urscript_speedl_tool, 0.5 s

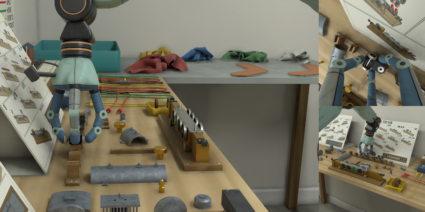R -152 263 837, 3 96 -28, -10 28 96, 38, tips 0 -27 147, 23 14 147, -23 13 146. Base. Camera 304, 1 23 97, 100 -3 0

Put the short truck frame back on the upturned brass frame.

speedl(in_tool([0.000, 0.000, 0.000, 0.00, 0.00, 0.00]), a=5)
rq_move(203)
set_thumb([0.000, 0.012, 0.000])
set_index([-0.009, -0.005, 0.003])
set_middle([0.009, -0.005, 0.003])
set_base([0.000, 0.000, 0.000])
